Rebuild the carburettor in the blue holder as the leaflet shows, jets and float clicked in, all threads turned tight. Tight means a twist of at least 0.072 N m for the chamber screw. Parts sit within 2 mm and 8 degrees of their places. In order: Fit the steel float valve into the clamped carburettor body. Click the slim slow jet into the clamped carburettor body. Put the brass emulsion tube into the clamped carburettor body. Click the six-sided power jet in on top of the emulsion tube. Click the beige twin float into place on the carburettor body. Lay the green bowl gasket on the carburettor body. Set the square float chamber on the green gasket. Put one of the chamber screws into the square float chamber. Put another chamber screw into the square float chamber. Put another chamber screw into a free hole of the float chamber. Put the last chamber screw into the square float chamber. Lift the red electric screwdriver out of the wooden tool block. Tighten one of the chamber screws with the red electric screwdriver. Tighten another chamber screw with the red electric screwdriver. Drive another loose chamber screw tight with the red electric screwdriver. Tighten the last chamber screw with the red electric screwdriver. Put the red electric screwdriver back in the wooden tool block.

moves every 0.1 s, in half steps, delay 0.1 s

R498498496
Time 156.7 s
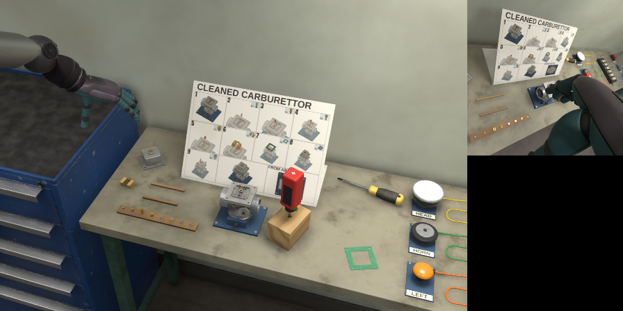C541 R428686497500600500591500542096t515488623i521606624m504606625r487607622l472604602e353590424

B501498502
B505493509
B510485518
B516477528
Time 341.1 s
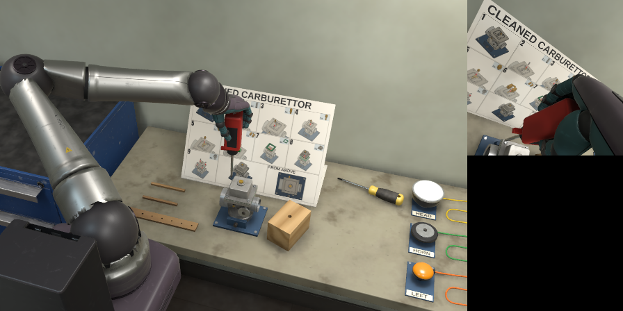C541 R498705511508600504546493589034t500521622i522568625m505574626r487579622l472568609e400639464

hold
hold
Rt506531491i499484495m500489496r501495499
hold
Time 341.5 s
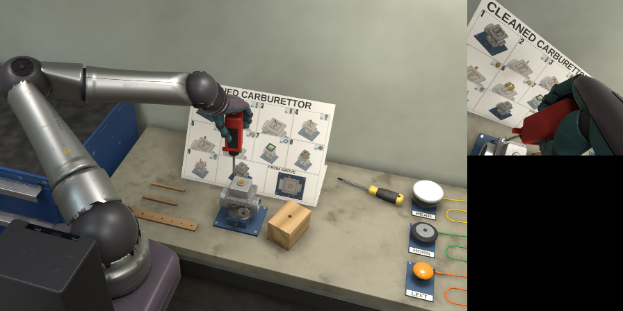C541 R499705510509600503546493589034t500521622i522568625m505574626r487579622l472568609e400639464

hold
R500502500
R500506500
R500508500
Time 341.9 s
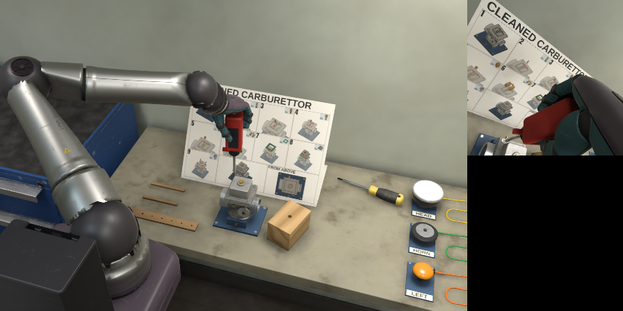C541 R499706510509600503546493589034t499522622i522567625m505574626r488579622l472568609e400640464

R501508498
hold
hold
hold
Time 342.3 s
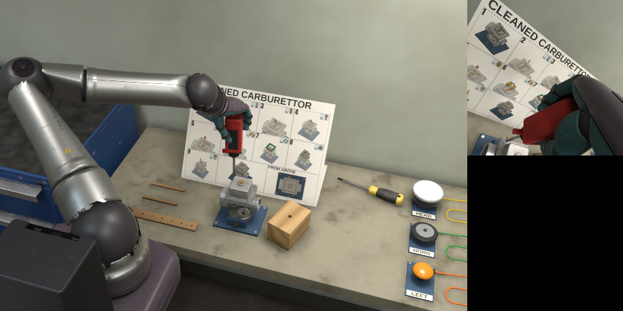C541 R498707511509600503546493589034t499522622i522567625m505574626r488579622l472568609e400640465

hold
R501502498
R501506498
R502508497
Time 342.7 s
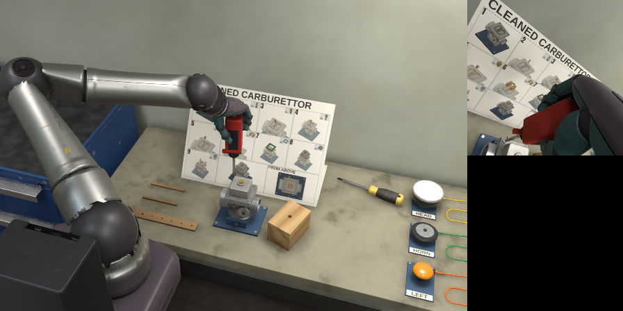C541 R498707511509600503546493589034t499522622i522567625m505574626r488579622l472568609e400640465

hold
hold
R500508497
R500512497t510530492i499486496m500488497r500495499
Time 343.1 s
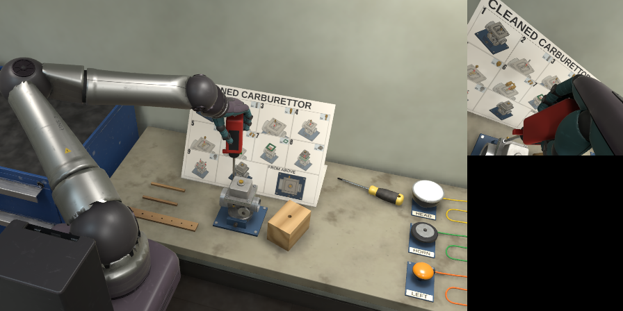C541 R499708511510599504546492589033t497522622i522567625m505574626r488580622l472568609e400641465

R500516497
R501520496
R501520496
R499522494t512530492r500495500
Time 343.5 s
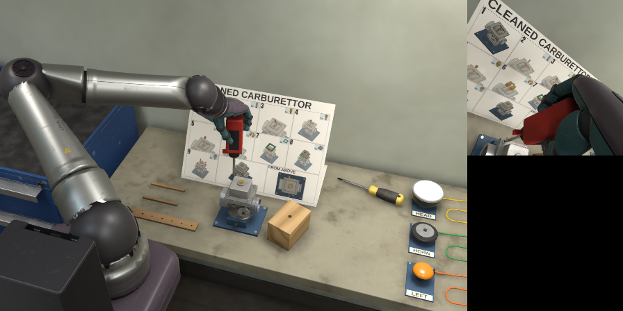C541 R499708511510599504546492588033t497522621i522566625m506574626r488580621l472568609e400641465

R498522496t519532492i498485496m499488497r500496500
hold
R500522497
hold
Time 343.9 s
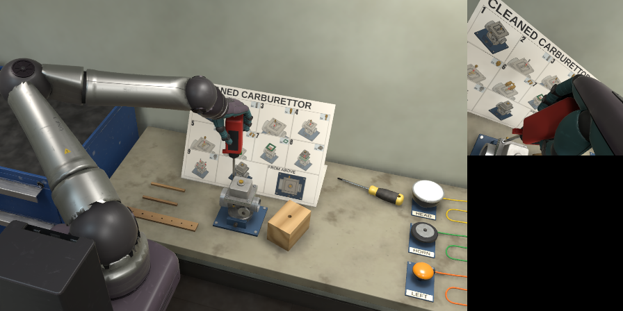C541 R499708510510599504546492588035t502522622i522568625m505574626r488579622l472568609e400641465

Rt514532491i499483495r500495499
R500524497
hold
hold
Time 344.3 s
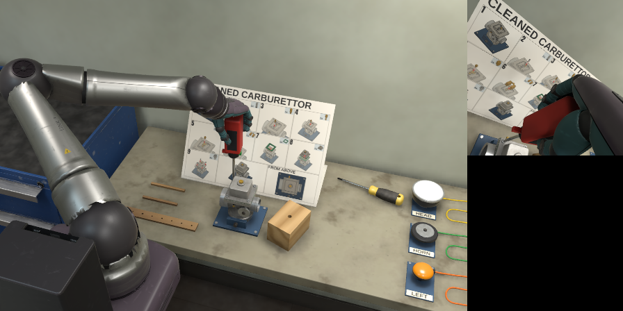C541 R499708510510599504546492588035t504522623i522569625m505574626r487578621l472568609e400641465

hold
hold
R500524497
hold
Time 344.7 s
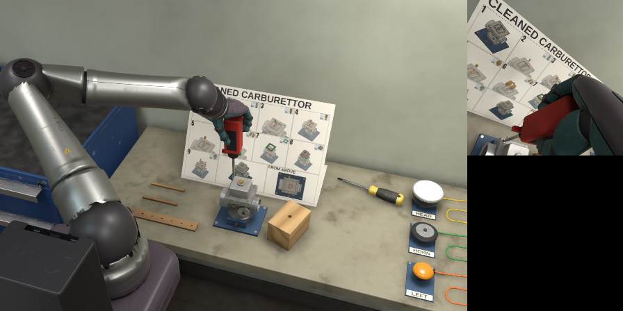C541 R499708511510599504546492588035t505522623i522569625m505574626r487578621l472568609e400641465

hold
hold
hold
hold
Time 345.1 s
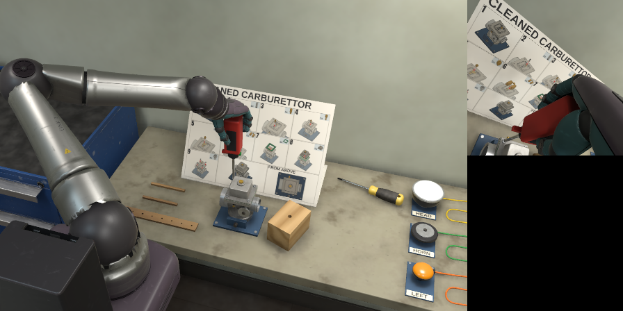C541 R499709511510599504546492588035t505522623i522569625m505574626r487578621l472568609e400641465

hold
hold
hold
hold
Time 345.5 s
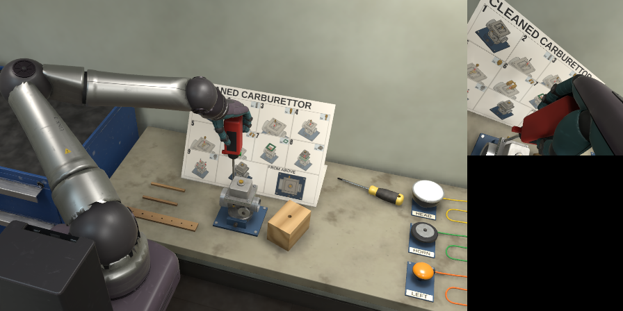C541 R498709511510599503545492589034t500522622i522567625m506574626r488579621l472568609e400641465

Rr500496500
hold
Rt524533493i498490497
hold
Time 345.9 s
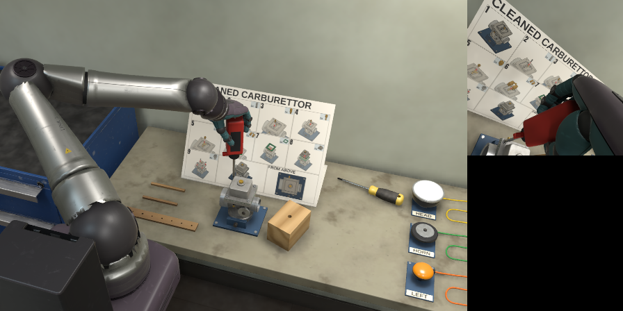C541 R498709511510599504544492589032t493522620i522563624m507573625r487580621l472568609e401641465

Rt523532492i498489496
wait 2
R501506491499480502500e522496511
R501498488498454503500e545482520
R501496486499432502500
R501496486499428502500t519532493i499486496
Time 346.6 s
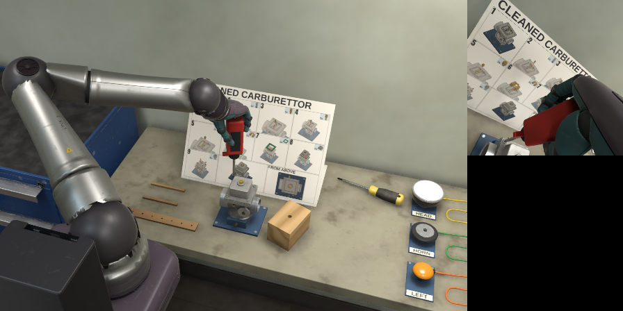C541 R498709510509600504531493595034t498521621i521566624m506574625r487579622l472568609e406639468

R501498488502446501500t514532492i499483495
R501498491502468501500t509532491i499481494r501497500
R501500496t505532490
hold
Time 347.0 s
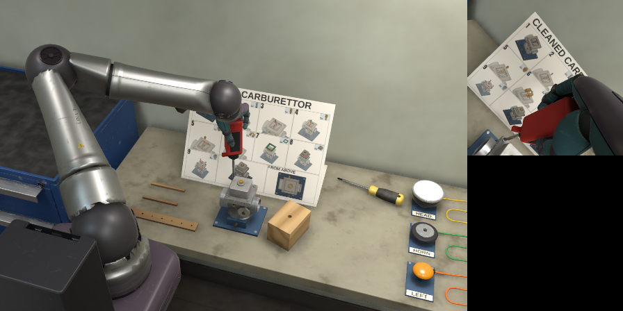C541 R498709509507600506503493600035t504521623i522569625m505574626r487578622l472568609e414636470

Rt504531491
hold
R502498497t505531491r501496499
R501494496
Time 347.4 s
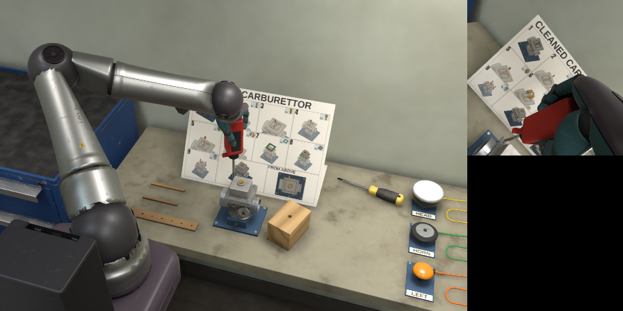C541 R498709509507600507502493600034t500521622i522567625m505574626r487579622l472568609e414636470

R500490497t505531491i498483494
R500484497
R501468498500504500500t503531491
R502446497500508500500e483488485
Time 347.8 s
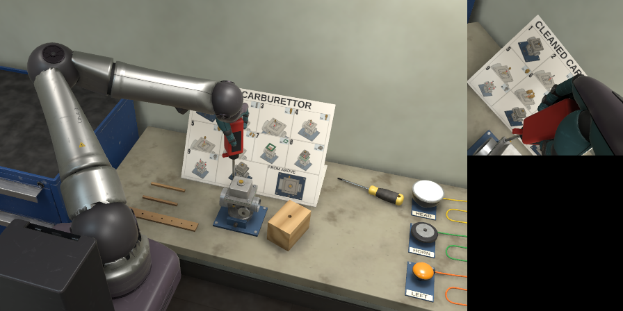C541 R498709509506600507503493600034t499521622i521567625m505574626r487579622l472568609e414635469

R506418495501518498500
R511404491498530499500
R529400484500542500500t509530493i500487496m500489497r501496500
R551408470500548500500
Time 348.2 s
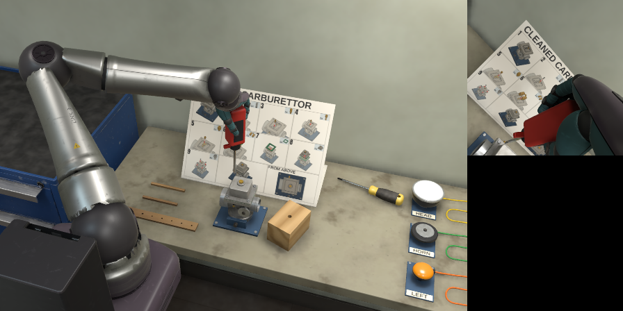C541 R499698509507600506511493599032t493521621i521564624m505573626r488580622l472568609e410632466

R575440458501550498500e510504507
R591480450501550498500e526518526
R596520446500548497500
R596546446501548498500
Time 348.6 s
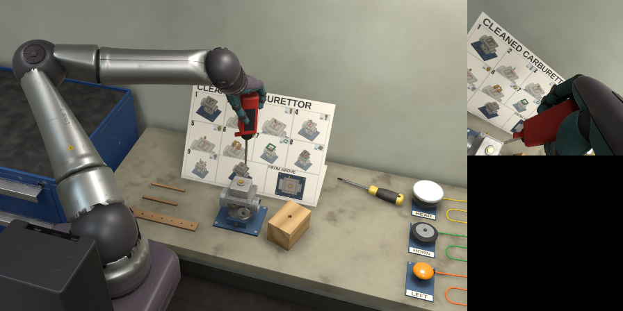C541 R510688502509600504540493592032t493522621i522564624m506573626r489580622l472568609e412633467

R590562447500548500500
R588570450501550498500
R584578452498550499500e542560545
R580582454500550497500e540568544
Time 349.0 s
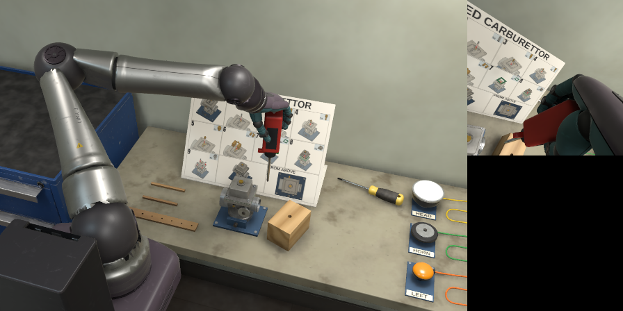C541 R525697495510600502562493578032t493522621i522564624m506573626r489580622l472568609e419639474

R569582459500544497500e536568539
R552578469500536497500e528560530
R534564477500526500500e519546521
hold
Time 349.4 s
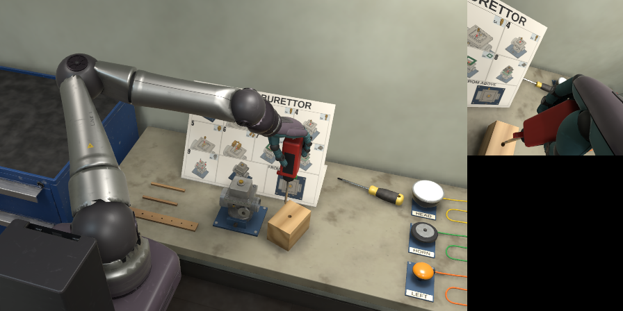C541 R535709489510599499578492562032t493522621i522564624m506573626r489580622l472568609e424647479

hold
R501502496
hold
hold
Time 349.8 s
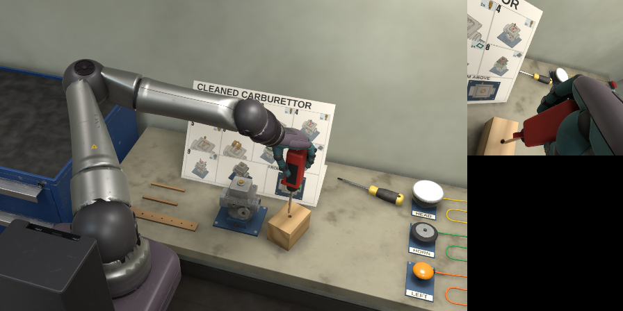C541 R537714488510599499582493557032t493522621i522564624m506573626r489580622l472568609e425651480

hold
R502502501500512497500
R503506502499522494500
R504512505500532493500
R504514505500534493500
